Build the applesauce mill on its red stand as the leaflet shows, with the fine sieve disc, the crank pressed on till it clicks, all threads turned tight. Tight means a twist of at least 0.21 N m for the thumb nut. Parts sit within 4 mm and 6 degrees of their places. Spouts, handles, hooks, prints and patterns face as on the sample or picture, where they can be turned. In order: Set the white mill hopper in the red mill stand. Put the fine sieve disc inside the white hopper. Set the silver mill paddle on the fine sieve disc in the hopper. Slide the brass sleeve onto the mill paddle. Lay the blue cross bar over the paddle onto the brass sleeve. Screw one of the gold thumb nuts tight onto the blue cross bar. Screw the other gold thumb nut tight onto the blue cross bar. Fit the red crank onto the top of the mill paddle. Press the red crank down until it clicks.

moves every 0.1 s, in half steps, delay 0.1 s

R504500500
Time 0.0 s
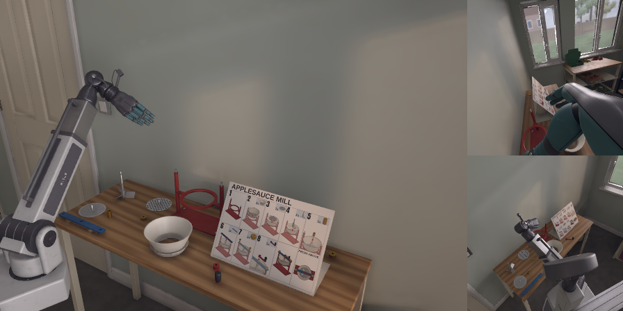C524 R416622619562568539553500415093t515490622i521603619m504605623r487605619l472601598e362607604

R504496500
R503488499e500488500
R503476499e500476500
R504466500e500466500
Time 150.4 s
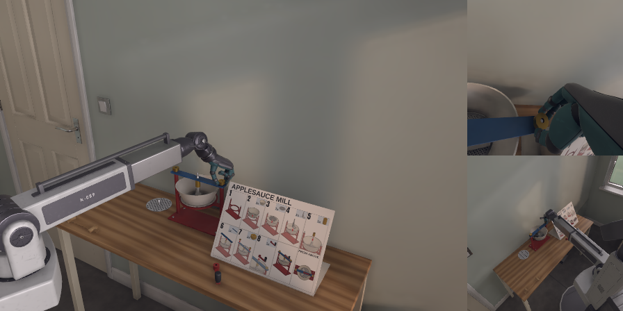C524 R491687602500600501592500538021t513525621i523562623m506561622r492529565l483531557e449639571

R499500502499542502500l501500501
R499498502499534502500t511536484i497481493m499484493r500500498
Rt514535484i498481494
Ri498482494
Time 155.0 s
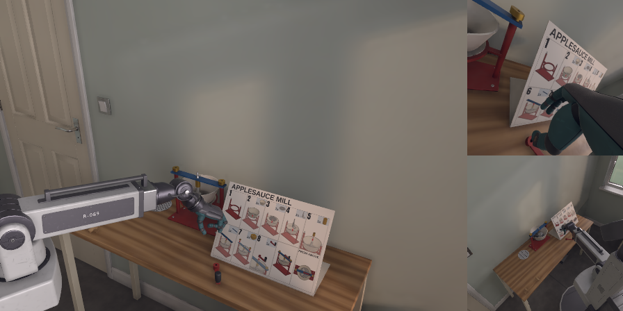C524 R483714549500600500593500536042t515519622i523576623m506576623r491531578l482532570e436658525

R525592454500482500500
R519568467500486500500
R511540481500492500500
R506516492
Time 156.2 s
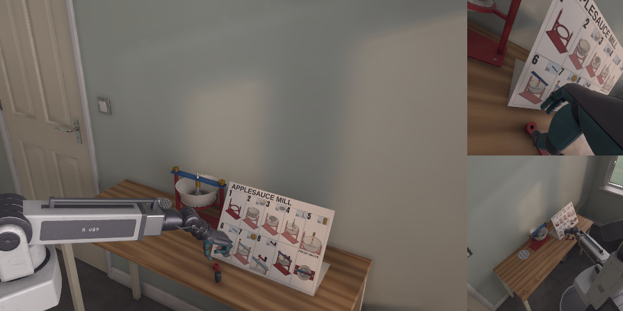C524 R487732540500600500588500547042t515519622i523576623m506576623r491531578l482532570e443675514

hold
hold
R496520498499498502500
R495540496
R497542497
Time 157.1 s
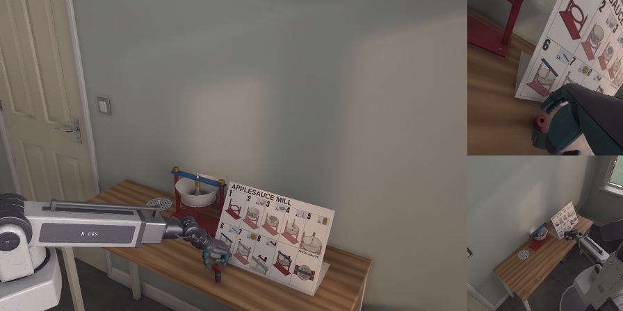C524 R486742540499600500588501548042t515519622i523576623m506576623r491531578l482532570e443683514

hold
hold
Rt500502500i500499500m500498500
Rt500506500i500496500m500495500
Rt500509500i500492500m500492500
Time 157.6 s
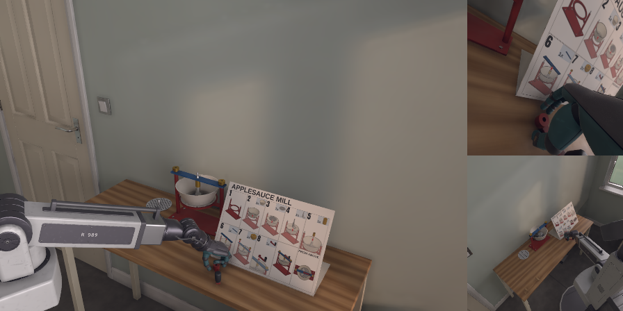C524 R486743540499600500588501548040t515520622i523576623m506575623r491531578l482532570e443684514

Rt500511500i500490500m500490500
Rt500510500i500489500m500490500
Rt500504500i500496500m500495500
Rt500499500i500496500m500499500
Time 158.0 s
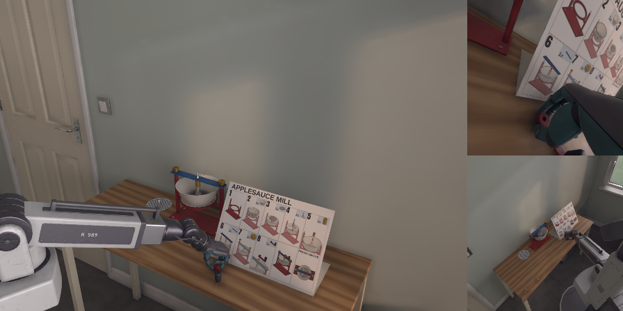C524 R486743540499600500588501548019t515531623i524565623m506565623r491531578l482532570e443684514

Rt500506498m500497499
Rt501515494i499493498m500493497r501499496l501500498
Rt502523491i499491498m500489496l502499496
Rt502522491i498490497m499489495r500499496
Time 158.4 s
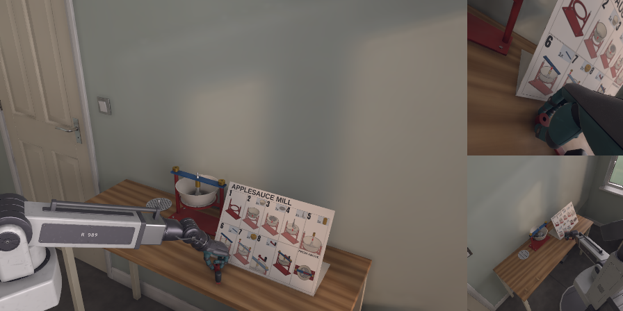C524 R486743540499600500588501548017t515532622i524563623m506564623r491531577l482532569e443684514

Ri498489497m499488495r500499496l502499496
Ri498488497r500499496l501499496
Rr500499496
Rr500499496l501500496
R502496501r500499496
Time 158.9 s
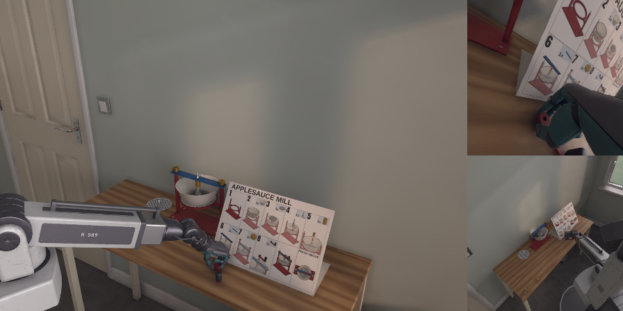C524 R486743540499600500588501548015t515533622i524563623m506564623r492530572l483530563e443684514

R502474501500498500500t502518493i498491497m500490496r500499496l501500497
R500450504500494500500t502515495i499493498m500492497r500499496l500500498
R495432522498488499500r500499496l500500498
R489424545496480498500t502517494i499491498m500491497r500500496
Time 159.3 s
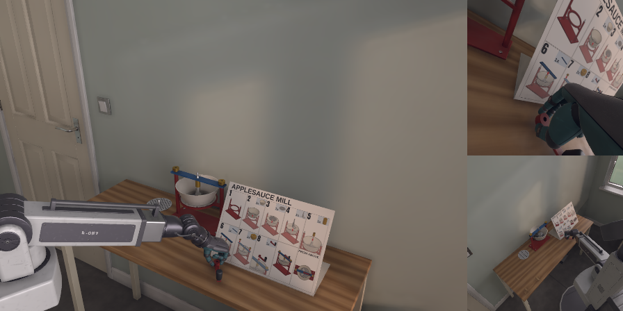C524 R486738540499600500587500549016t515533622i523563623m506564623r492528568l484530559e443680514

R485420559496476498500t502519493i498490498m500489496l500501499
R482420564499474497500t502521491i498489497m500488495
R481422566499474497500r500501497
R483422567498474499500
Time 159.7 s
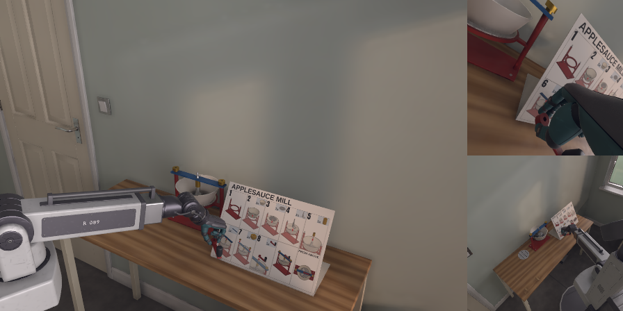C524 R483720552502600498577500563016t515533622i524563623m506564623r492528565l483531557e442666521

R483420567498474499500
R481420566499474497500
R482420564499474497500
R484422565499474497500
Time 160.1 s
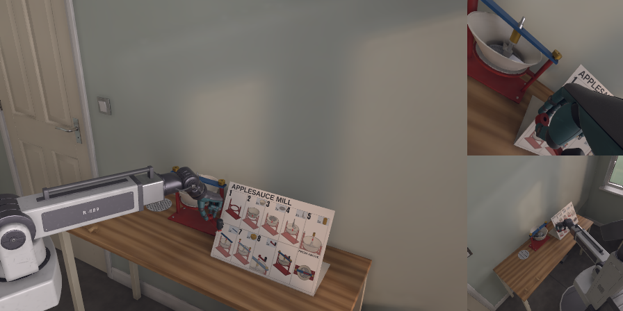C524 R479703567504600496564500577015t515533622i524563623m506564623r492529564l483531557e441651531

R482426571499474497500
R479432576499476497500
R479442581501476498500
R477450586501474498500
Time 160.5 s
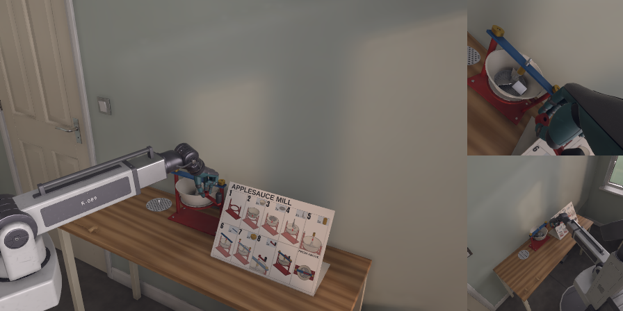C524 R474686582507600496548500588015t515533622i524563623m506564623r492529564l483531556e441638543

R475456590499474497500
R474464593499474497500
R473482595501474498500
R476498592501476498500
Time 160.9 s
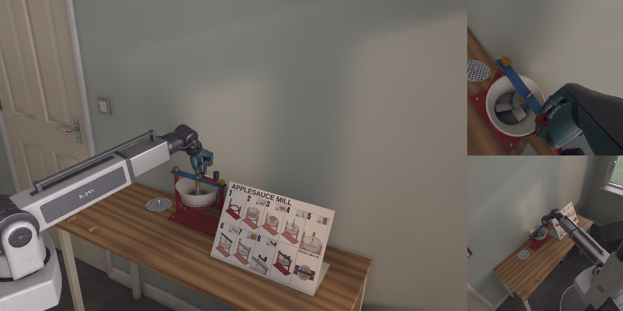C524 R469677602510599496529501596015t515533622i524563623m506564623r492529564l483531556e441630560

R483506567501482498500t504521491
R490508537503490499500
R497506512
R502502501
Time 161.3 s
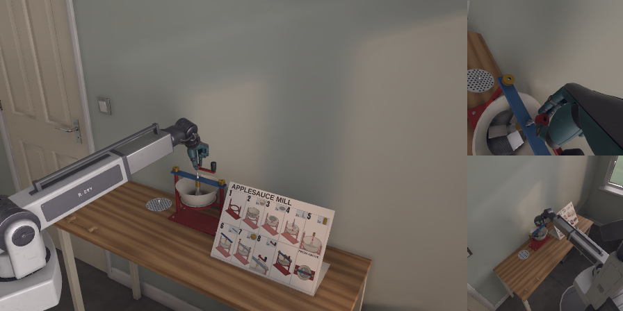C524 R464677617512599498516500599015t516533622i524563623m506564623r492529564l483531557e441630572

R503500497500500500500
Rt502520492i498488497
hold
Rt501514495i498492498m499491496l501500500
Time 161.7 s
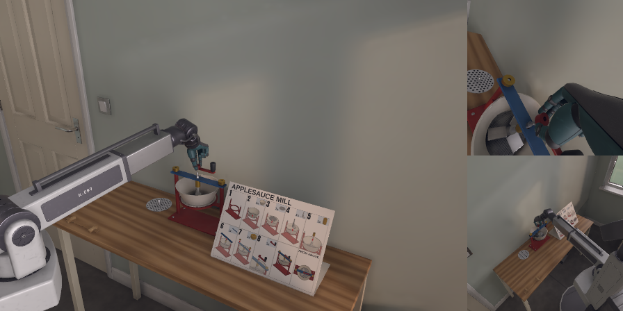C524 R464678618512599498516500599015t516533622i524563623m506564623r492529564l483531556e441630573

hold
hold
hold
hold
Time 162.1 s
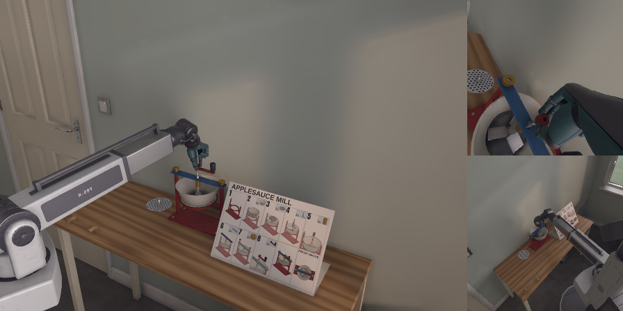C524 R464678618512599498516500599016t516532622i523563623m505563623r492529564l483531556e441630573

R503498497
hold
hold
hold
hold
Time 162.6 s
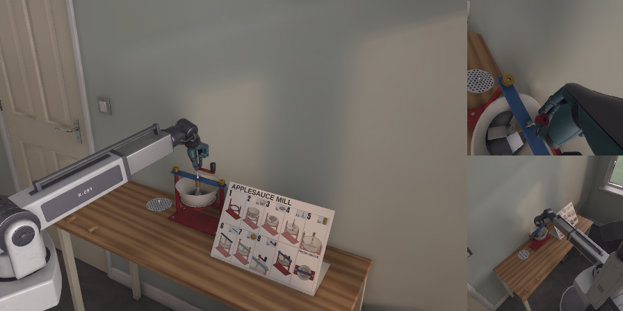C524 R465677617512599498516500599016t516532622i523563623m505563623r492529564l483531556e441630572

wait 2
R497508497497496501500t500514495
R495516496497492503500
R497518497
R501516498
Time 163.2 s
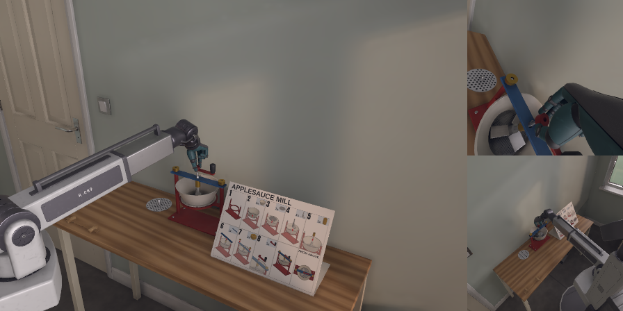C524 R464679617511599497513501599016t515532622i523563623m505563623r492529564l483531556e441631573

R501514498
R503514499
R503516499
R503514499
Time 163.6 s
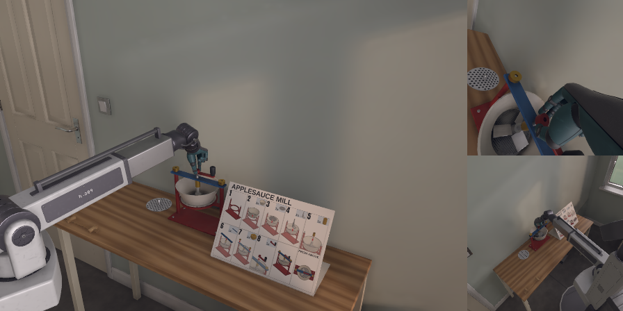C524 R464683617511599497512502599016t515532622i523563623m505563623r492529564l483531556e442634572

R501508498
hold
hold
Rt500511497i499495499m500494498
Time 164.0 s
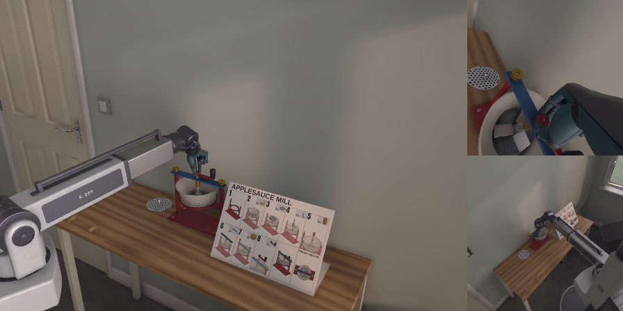C524 R464685617511599497512502599016t515532622i523563623m505563623r492529564l483531556e441636572

R503496499t500504499i500498500m500498499r500500499
Rt500499500i500501500m500501500r501500500
R503496497r499500500
R502496496i500501500m500501500r499500500
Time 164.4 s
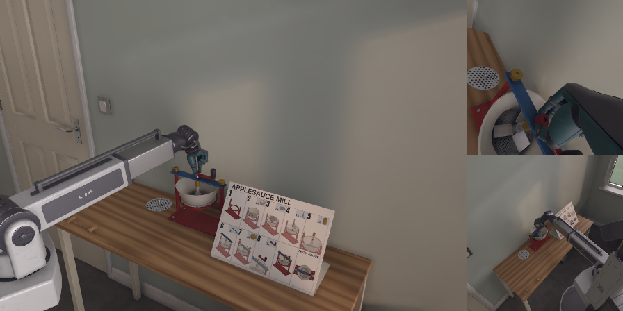C524 R464685617511599497512502599019t515530622i523564623m505565623r493529564l483531556e442636573

R501492498t500499500i500501500r499500500
R503482503502502505500t500497500i500503500m500503500
R505474509502502510500t500492499i500507499m500507499r500500503l500499504
R507480518502502510500t500491500i500509500m500509500r500501506l500500505
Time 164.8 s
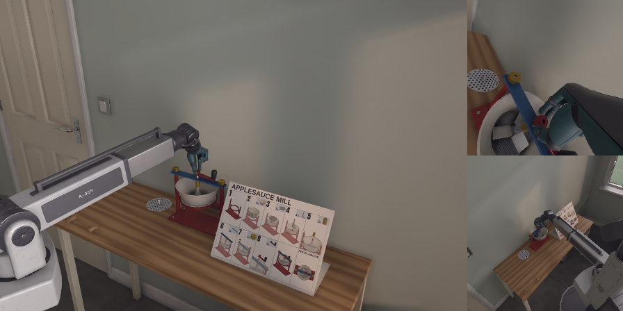C524 R464682618509600498513501599023t515528622i523566623m505567623r492529565l483531556e442634573

R506492527504504511500t500494500m501506500l499501510
R506500527502504510500l500500507
R505502522501502507500r499501503l500500503
R504506515r499501503l500500505
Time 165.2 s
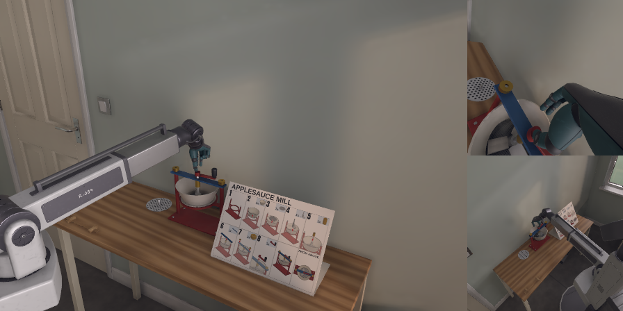C524 R464680623501600499515501599038t515521622i523574623m506574623r492530571l482531565e446632577

R504510506502500501500r499501503
R503512499502500501500r500501503
R503516497r500501503l501501502
R503520499l501501502
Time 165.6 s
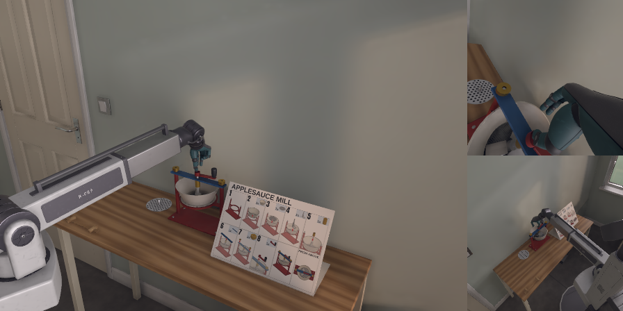C524 R464681624500600500515500599037t515522622i523574623m506574623r492531576l482531569e447633579

R504524500r500500502
R504528502l500501501
R504532502l500501501
Rt500499502
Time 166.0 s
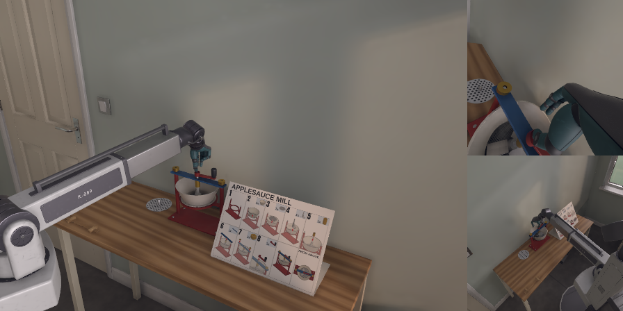C524 R464682624500600499516501599037t515522621i523574623m506574623r492532578l482532570e447634579

hold
Rt500498503
Rt499498503
R502526501t499495503i500503500m500503500
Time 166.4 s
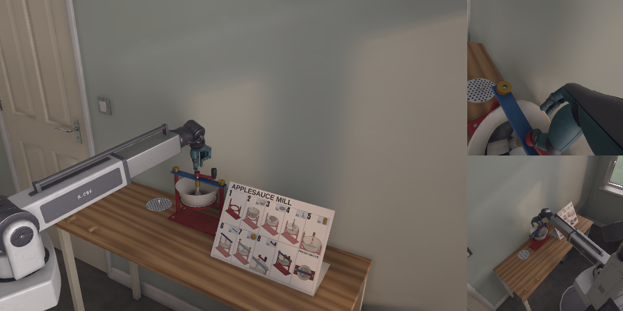C524 R465682624500600498516502599037t516522620i523574623m506574623r492532578l482532570e448634580

R503508499t499490503i500506500m500506500
R501484498t499485503i500509500m500509500
R498460490510500498500t498481501i500511500m500511500
R492442479517500497500t499486499i500511499m500511500
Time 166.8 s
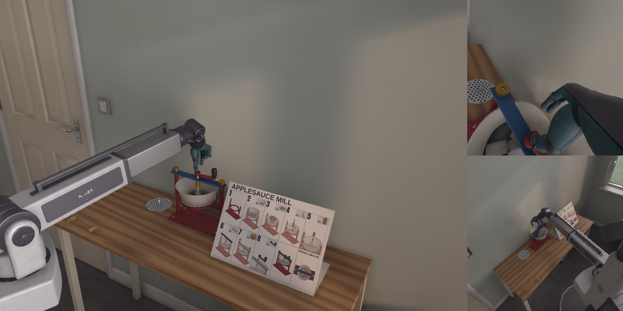C524 R465679625500600499515501599055t515511624i523581623m506581623r492532578l482532570e447632580

R483442455524500495500t500491498i500511498m500511500
R473448433530500496500t501493499i500511498m500511500
R465458416529500498500t501492500i500511498m500511500
R466472415523500497500t500491500i500510497m500512500
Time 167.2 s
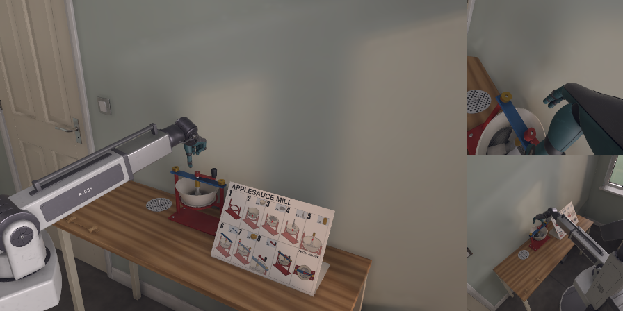C524 R460667614503598518515482597082t515499622i523595622m506595623r492532578l482532570e441627564

R475484438514500498500t500493500
R487492466
R496498485
hold
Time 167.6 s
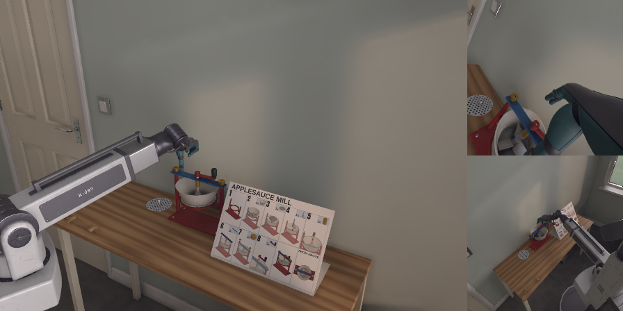C524 R454664603505596527515473595093t515490622i523603619m507605623r492532578l482532570e433627547

hold
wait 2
R520502518493486501500
R537504539488472501500
R547506547487466501500
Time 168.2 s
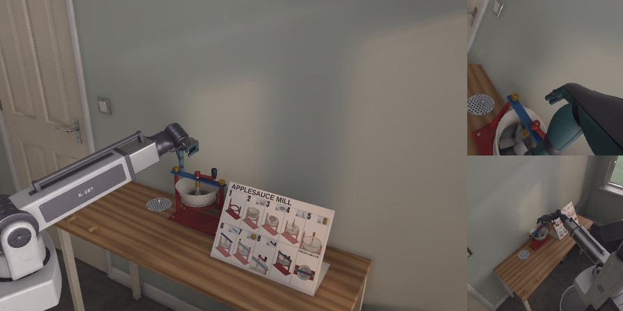C524 R455664604504597525511475596093t515490622i523603619m507605623r492532578l482532570e436627549

R545506546487466501500
R545504546487468501500
R543504546487468499500
R543506546487468499500
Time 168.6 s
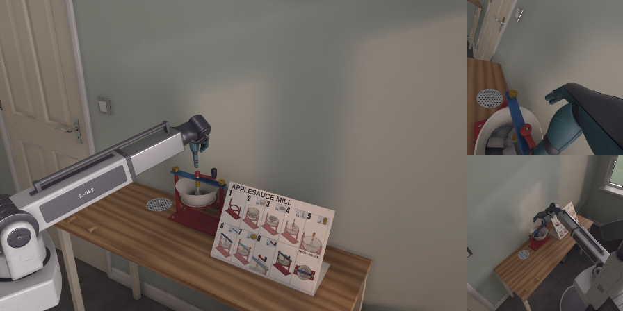C524 R465665614498599514487485598093t515490622i523603619m507605623r492532578l482532570e455624565

R543508546488468497500
R540516542486468496500
R536524538489468495500
R526526525493478497500
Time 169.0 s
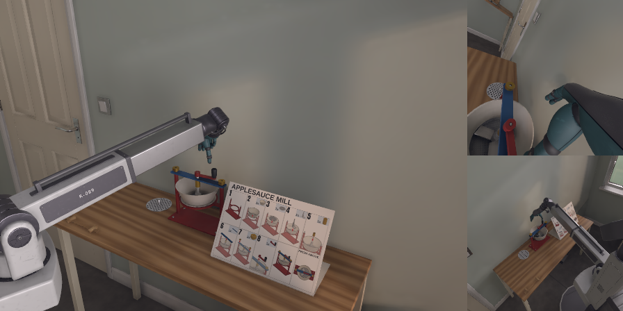C524 R474668624498600504462496593093t515490622i523603619m507605623r492532578l482532570e470622582

R511518509
hold
hold
R501498498500500500500
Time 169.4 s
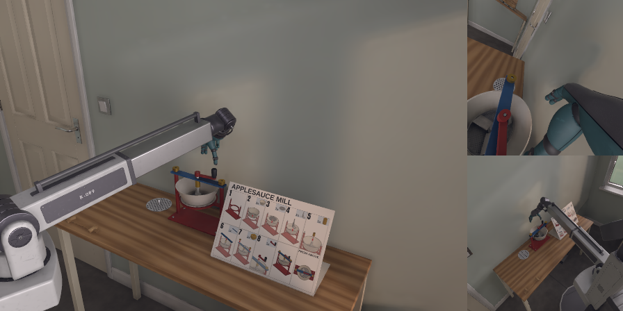C524 R477672627499600500453499588093t515490622i523603619m507605623r492532578l482532570e475625588

hold
R503500499501502498500
R505506504507508494500
R507514508513512490500
R505520502510508493500
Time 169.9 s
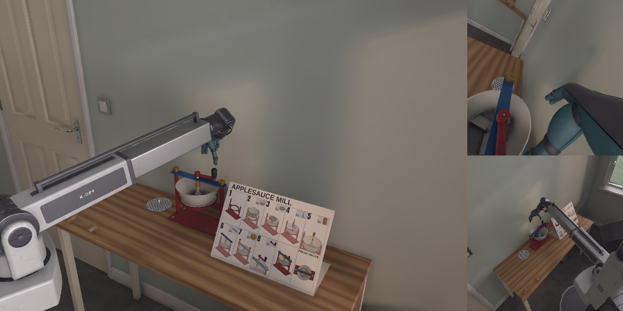C524 R477672628501600502456499590093t515490622i523603619m507605623r492532578l482532570e474625588

R503522497503504497500
R501514492
R499504487
R499500487
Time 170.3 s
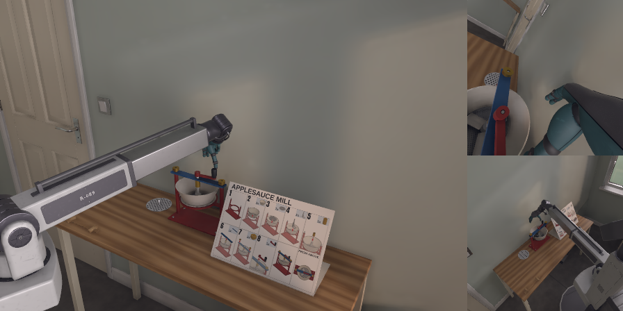C524 R478676628505600506459496591093t515490622i523603619m507605623r492532578l482532570e472629585

R500500489
R500500491
R501498492
R501498494
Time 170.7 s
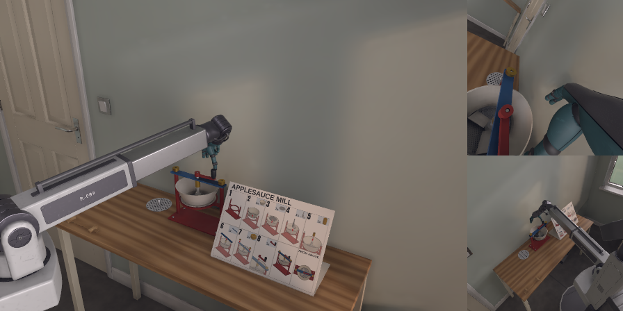C524 R477676626505600506459496591093t515490622i523603619m507605623r492532578l482532570e471630583

hold
hold
hold
R504476506
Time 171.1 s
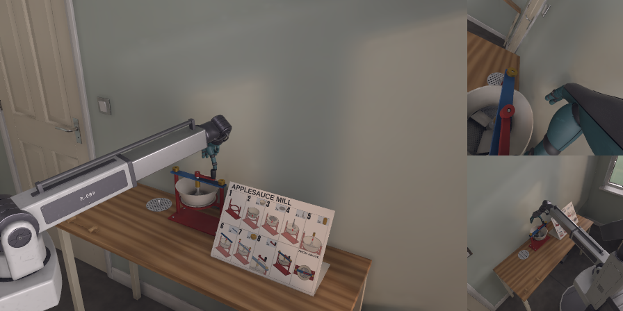C524 R477676625505600506459496591093t515490622i523603619m507605623r492532578l482532570e471629583

R503452508
R491446491502502501500
R475454469503506503500
R456464445507516508500
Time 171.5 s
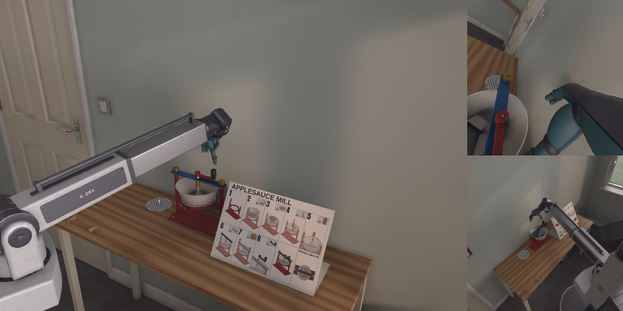C524 R477668626505600507460496591093t515490622i523603619m507605623r492532578l482532570e470623583

R446472430510526511500
R445474423514530513500
R449474427515530511500
R464476449510522507500
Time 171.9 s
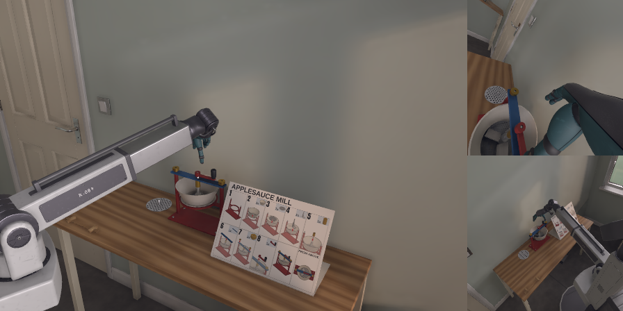C524 R465661613500599514476486596093t515490622i523603619m507605623r492532578l482532570e457620564

R481480474505512504500
R495488491503504503500
hold
hold
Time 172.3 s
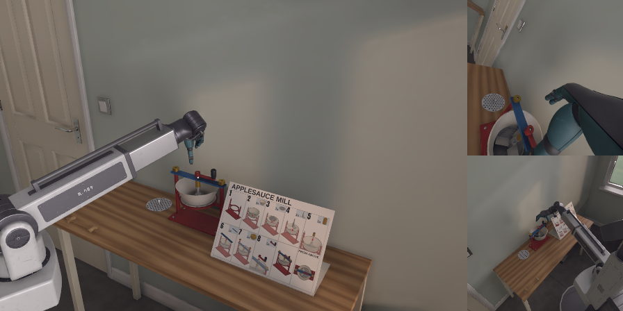C524 R460657606498598520488480597093t515490622i523603619m507605623r492532578l482532570e449619554

hold
hold
hold
hold
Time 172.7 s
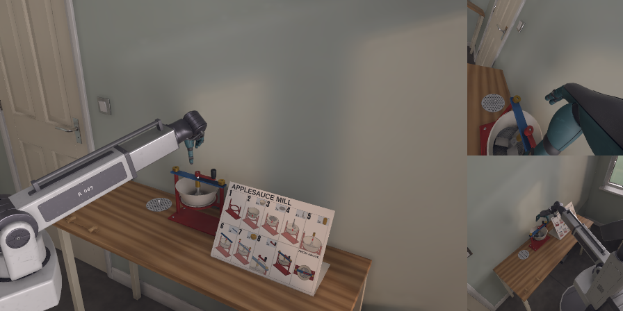C524 R460657606498598520488480597093t515490622i523603619m507605623r492532578l482532570e449619554

hold
hold
hold
hold
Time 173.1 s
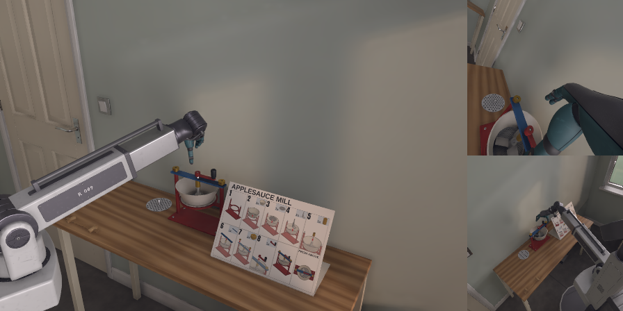C524 R460657606498598520488480597093t515490622i523603619m507605623r492532578l482532570e449619554

done
